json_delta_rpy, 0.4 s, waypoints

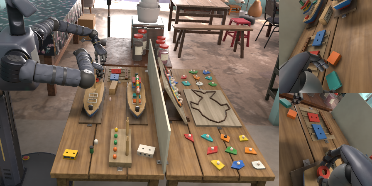R 426 216 86, 2 0 -100, 81 58 1, 24, tips 15 27 124, 24 65 125, 6 67 125, -10 43 56, -22 41 51. L 447 567 44, 0 0 -100, -56 83 0, 54, tips 15 -12 125, 24 -81 125, 6 -82 125, -10 -41 66, -22 -39 60. Camera 467 -1463 914, 13 87 -48, 99 -11 6

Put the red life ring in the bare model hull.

{"right": {"position": {"x": -0.1, "y": -0.4, "z": -10.0}, "grip": 0.09, "thumb": {"thumb_x": 1.0, "thumb_y": 15.5, "thumb_z": -4.4}, "index": {"index_x": -1.3, "index_y": -7.0, "index_z": -1.9}, "middle": {"middle_x": -0.2, "middle_y": -9.3, "middle_z": -3.1}, "ring": {"ring_x": -0.1, "ring_y": -0.6, "ring_z": 0.1}, "little": {"little_x": 0.5, "little_y": -0.4, "little_z": 0.4}}, "left": {"position": {"x": 0.0, "y": -0.1, "z": 0.1}, "grip": 0.57, "thumb": {"thumb_x": 0.2, "thumb_y": -0.2, "thumb_z": 0.0}, "index": {"index_x": 0.0, "index_y": -0.2, "index_z": 0.0}, "middle": {"middle_x": 0.0, "middle_y": -0.1, "middle_z": 0.0}, "ring": {"ring_x": 0.0, "ring_y": 0.0, "ring_z": 0.1}, "little": {"little_x": 0.2, "little_y": 0.1, "little_z": -0.8}}}
